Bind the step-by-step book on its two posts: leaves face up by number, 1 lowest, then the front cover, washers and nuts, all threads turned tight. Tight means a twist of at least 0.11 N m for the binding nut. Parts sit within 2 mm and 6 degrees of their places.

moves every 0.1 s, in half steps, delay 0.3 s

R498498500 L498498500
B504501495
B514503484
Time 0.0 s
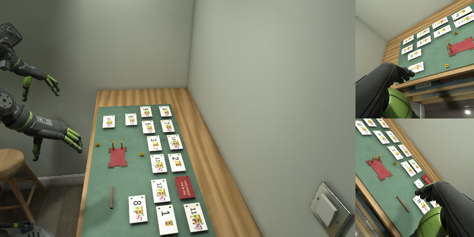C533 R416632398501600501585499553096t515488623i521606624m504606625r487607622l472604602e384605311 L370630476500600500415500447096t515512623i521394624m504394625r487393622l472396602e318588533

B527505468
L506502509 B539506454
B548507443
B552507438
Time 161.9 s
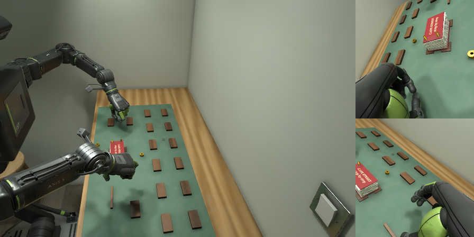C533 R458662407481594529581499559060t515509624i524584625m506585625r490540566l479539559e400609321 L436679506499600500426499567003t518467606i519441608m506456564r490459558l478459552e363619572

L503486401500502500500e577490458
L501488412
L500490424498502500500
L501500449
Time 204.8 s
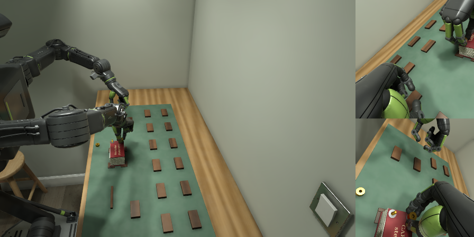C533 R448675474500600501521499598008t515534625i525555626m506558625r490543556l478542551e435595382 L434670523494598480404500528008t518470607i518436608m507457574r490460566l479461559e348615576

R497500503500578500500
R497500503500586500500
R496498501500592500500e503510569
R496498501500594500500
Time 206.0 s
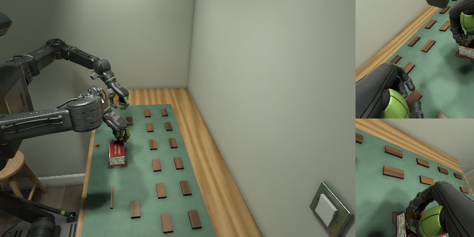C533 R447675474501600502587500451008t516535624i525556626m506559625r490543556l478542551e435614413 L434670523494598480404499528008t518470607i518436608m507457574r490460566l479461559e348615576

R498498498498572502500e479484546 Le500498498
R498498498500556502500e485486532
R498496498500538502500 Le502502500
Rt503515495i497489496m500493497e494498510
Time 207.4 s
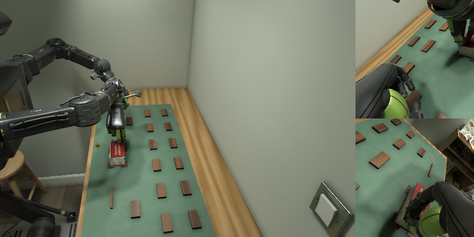C533 R447675474500600501519501402012t516533625i525559627m506560625r490543556l478542551e430614426 L434670523494598480404499528008t518470607i518436608m507457574r490460566l479461559e348614576

Ri498499499r500497504l501498504
R499494496500490500500i499497500r500498504l501499504
R499490494500472500500l501499504
R499488494500450500500r500500502e510490481
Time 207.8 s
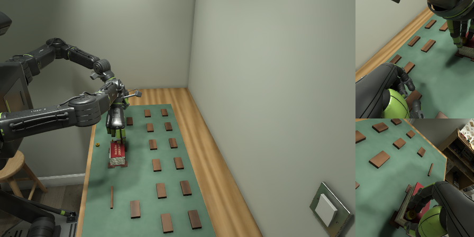C533 R447675474500600501519501402025t516528625i524568626m506567625r490542560l478540555e430614426 L434670523494598480404499528008t518470607i518436608m507457574r490460566l479461559e348614576

R499492496500430500500r500500502e515496466
R500496498500412500500e520508452
R500498498500402498500l500500501e522504442
R500498498502396500500r500501501
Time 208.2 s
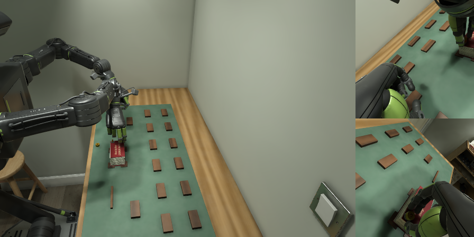C533 R447674473499600501546501411023t516528625i524565626m506565625r490540564l479539559e432612420 L434670523494598480404499528008t518470607i518436608m507457574r490460566l479461559e348615576

R499498496500396500500
R497498497500394500500e516494415
R496498499500394500500
R498498498500394500500
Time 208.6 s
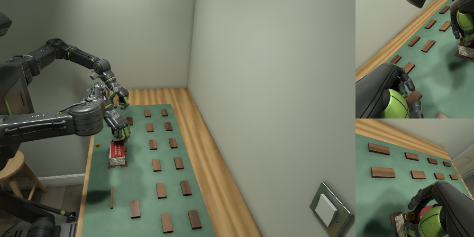C533 R448674473500600501594501467023t516528625i524565626m506565625r490540566l479539560e437611405 L434670523494598480404499528008t518470607i518436608m507457574r490460566l479461559e348614576

R499498496500394500500e500496408
R499498496502400502500
R500498498502412502500e494492444
R500500498500420502500 L498498498
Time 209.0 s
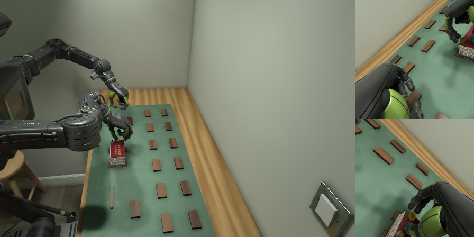C533 R448674473500600500589500546023t516528625i524565626m506565625r490540566l479539560e438610385 L434670523494598480404499528008t518470607i518436608m507457574r490460566l479461559e348614576

R500498500500426502500
R502496500502430500500
R502498498502434500500
R502498498500430500500e503550505
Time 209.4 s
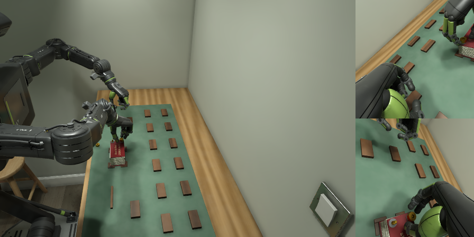C533 R447674473500600500541500591023t516528625i524565626m506565625r490540566l479539560e437609376 L434670523494598480404499528008t518470607i518436608m507457574r490460566l479461559e348615576

R499498496500426500500
R497498497502422500500
R498498498502412500500
R498498498500400500500
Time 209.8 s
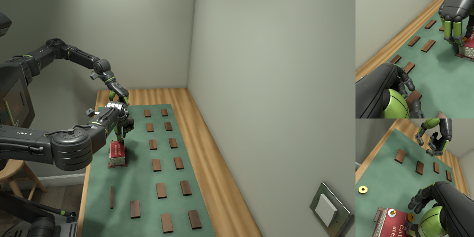C533 R448673473500600500490500599023t516528625i524565626m506565625r490540566l479539560e438618377 L434670523494598480404499528008t518470607i518436608m507457574r490460566l479461559e348614576

R498498498500394500500e501508604
R498498498500392498500
R500498498502390498500
R500498498500392498500
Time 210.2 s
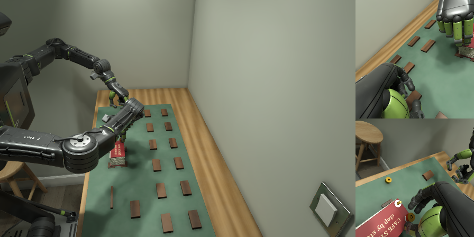C533 R448674473499600500429499570023t516528625i524565626m506565625r490540566l479539560e438624393 L434670523494598480404499528008t518470607i518436608m507457574r490460566l479461559e348614576

R499498496500394498500e466480614
R499498496499392496500
R499498496497400497500e461464584
R499500496497410497500e467456565 Le502502500
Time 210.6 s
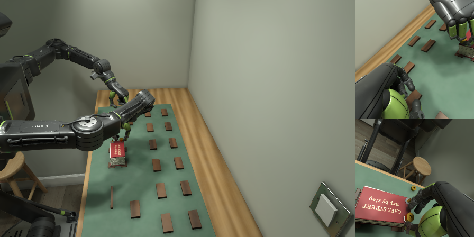C533 R447674473499600502400499496023t516528625i524565626m506565625r490540566l479539560e433622418 L434670524494598480404499528008t518470607i518436608m507457574r490460566l479461559e348615576

R501500496499424496500
R499504494500442498500
R501502494500466500500e493490514
hold
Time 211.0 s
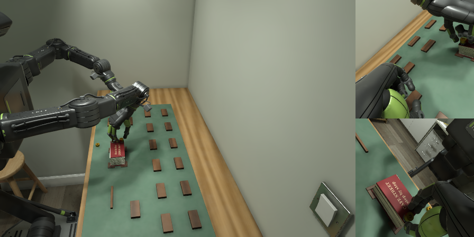C533 R447674474500600501427500431023t516528625i524565626m506565625r490540566l479539560e427615430 L434670524494598480404499528008t518470607i518436608m507457574r490460566l479461559e348615576

R498498498
hold
hold
hold
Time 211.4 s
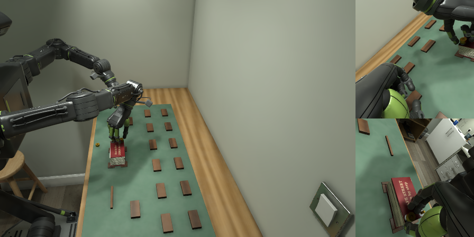C533 R447675473499600501444500417023t516528625i524565626m506565625r490540566l479539560e427613431 L434670523494598480404499528008t518470607i518436608m507457574r490460566l479461559e348615576

Rt499506500i500493500m500495500
hold
Rt500506500i500493500m500495500
Rt500501499i500493499m500495500
Ri499498499m500495500
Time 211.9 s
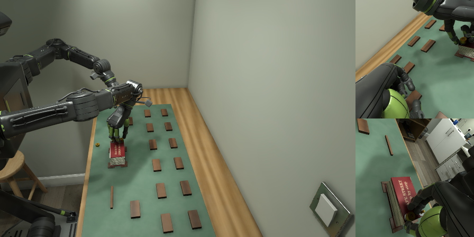C533 R447675473500600501443500418015t515531625i524560626m506562625r490540566l479539560e427613431 L434670523494598480404499528008t518470607i518436608m507457574r490460566l479461559e348615576

Ri499499499m500495500
Rt500501500m500495500
Rt501505499i499495499m500499499
Rt501510497i499493498m500497497r500500497l501501498
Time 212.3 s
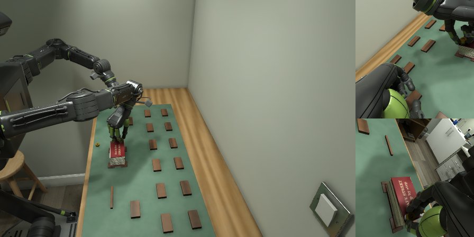C533 R447675473500600501443500418012t515531624i524558626m506556626r490540566l479539560e427613431 L434670523494598480404499528008t518470607i518436608m507457574r490460566l479461559e348615576

Rt501511497i499493498m500497497
R500498498500506500500i499493498m500496498r500500497l501500497
R500500498500522500500r500500497l501500497
R498500498500542498500r500500497
R498500498500560500500m500495498r500500497l500500498e509528486 Le500500502
R500500498502572500500r500500497l500500498
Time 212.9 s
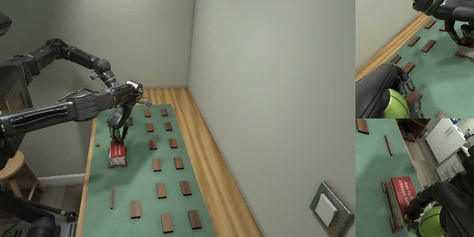C533 R447675473499600501440500420009t515533624i524557626m506556625r490540563l479539557e427614431 L434670523494598480404499528008t518470607i518436608m507457574r490460566l479461559e348615576

R500500498502584500500t502511497i498492497l500500498
R500500498500592500500t502512496m499494497r500501497l500501498
R500500498500594500500t503514496i498491497m499493497l500501498
R500500498502594500500e533504407
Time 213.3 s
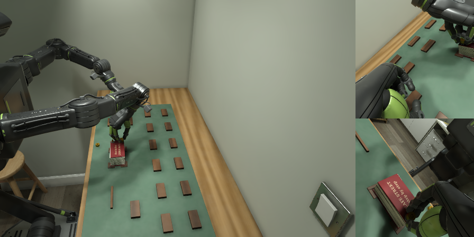C533 R448675473500600501410500456009t514533624i525557626m507556625r490540559l479539554e431619424 L434670523494598480404499528008t518470607i518436608m507457574r490460566l479461559e348614576

R498500498502594500500r499501499l500501499
R498500498502594500500l500501499
R500500498502592500500e511492401
R499500496502594500500i497492497r500501499
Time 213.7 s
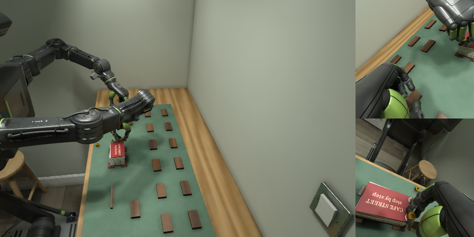C533 R448675473500600500403500526008t514533624i525557626m506556625r490541557l479540552e437620404 L434670523494598480404499528008t518470607i518436608m507457574r490460566l479461559e348614576

R499500496500594500500e500470418
R497500497500588500500
R498500498502580500500e493444459
R497500497502572500500
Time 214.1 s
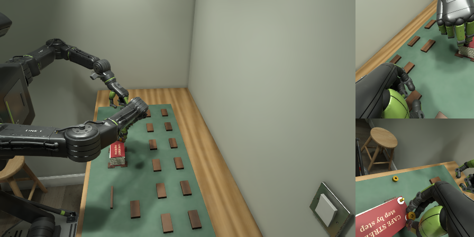C533 R448675473500600500444500583008t514533624i525556626m506555625r490542556l478541551e439616385 L434670523494598480404499528008t518470607i518436608m507457574r490460566l479461559e348614576

R497500497500564502500
R498500498500554502500
R495500497500548500500
R493500497500548500500e493456522
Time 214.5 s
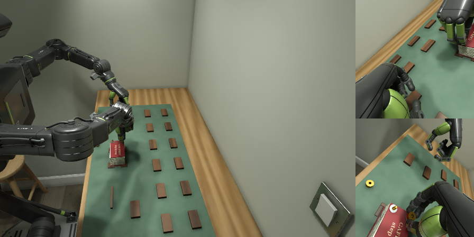C533 R448675474500600501499499600008t514533624i524557626m506555625r490542556l478541551e437603379 L434670523494598480404499528008t518470607i518436608m507457574r490460566l479461559e348615576

R492502500498554500500e505508505
R494502499498562500500e514552497
R496502501500570500500
R494502501500580500500
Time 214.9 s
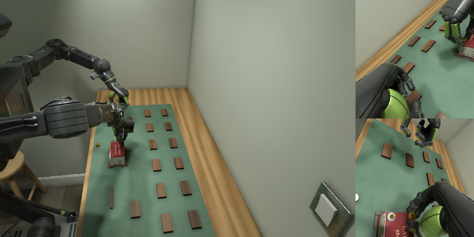C533 R448675474500600501536499593008t514533624i524556626m506556625r490542556l478541551e435594382 L434670524494598480404499528008t518470607i518436608m507457574r490460566l479461559e348614576

R494500501500588500500
R494500501498594500500
R494500499498594500500e497506587
R494500499498594498500
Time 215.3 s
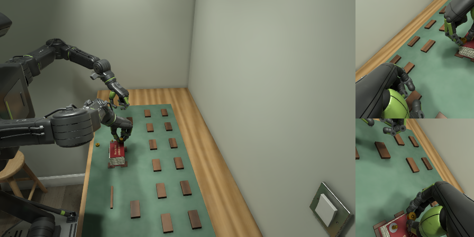C533 R448675474499600501580500560008t513533624i524556626m506556625r490542556l478541551e437602388 L434670523494598480404499528008t518470607i518436608m507457574r490460566l479461559e348615576

R494500499498592498500
R494500499498592500500
R494500501500594502500e489566570
R494500501500594502500t505513496i498491497r500501500e487576562
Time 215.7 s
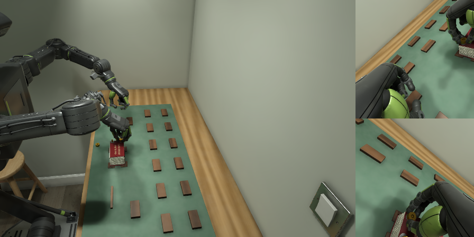C533 R448675474500600502600500493008t513533624i524556626m506556625r490542556l478541551e436604405 L434670523494598480404499528008t518470607i518436608m507457574r490460566l479461559e348615576

R496500499498594502500
R496500499498588502500e479520554
R496500499498578502500e480496549
R498500498498562500500e482488539 Le500500500
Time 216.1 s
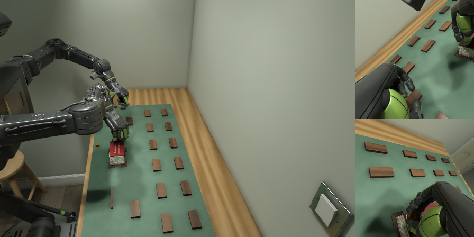C533 R447675474500600502572501430008t514533624i524557626m506556625r490543556l478541551e433616418 L434670523494598480404499528008t518470607i518436608m507457574r490460566l479461559e348614576

R498500498500546500500e486492530
R498498498500526502500
hold
hold
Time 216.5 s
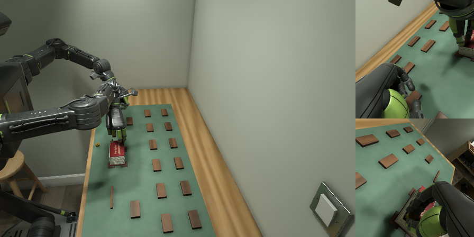C533 R447675473501600501526500404008t515534624i524557626m506556625r490543556l478541551e430615425 L434670523494598480404499528008t518470607i518436608m507457574r490460566l479461559e348615576

hold
Rt501507498i499495498m500497499
Rt499500500i500499500m500499500
Rt500498500i500502500m500502500
Rt500496500i500504500m500504500
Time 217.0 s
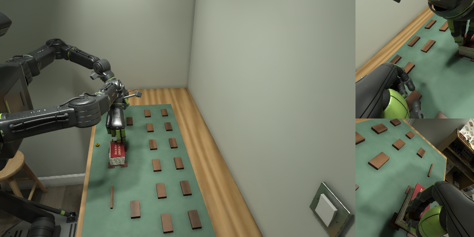C533 R448675473501600501519501402009t515533624i525558626m506556625r490543556l478541551e430615426 L434670523494598480404499528008t518470607i518436608m507457574r490460566l479461559e348615576

Rt501493500i500510500m500508500r500499502l500499501
Rt500496500i499508499m500508500r500500504l501497503
Rt500499500i499504499r500499504l501498505
Ri499500499m501502500l500499503
R497496497500490500500i500499500m501500500r500497504l500500502
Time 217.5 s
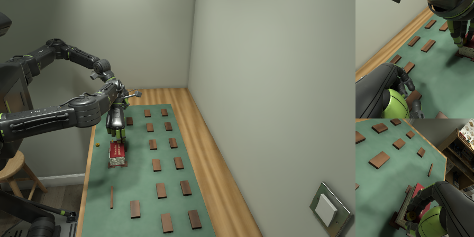C533 R447675474500600501519501402023t515527624i524566626m506564625r490542558l478540552e430615426 L434670524494598480404499528008t518470607i518436608m507457574r490460566l479461559e348615576

R501490496500470500500i500499500r500498504l500500502
R503488495500448500500m500499500r500499505
R501492496500430500500r500500502l501500502e515496468
R497496497500414500500r500500502e520506452
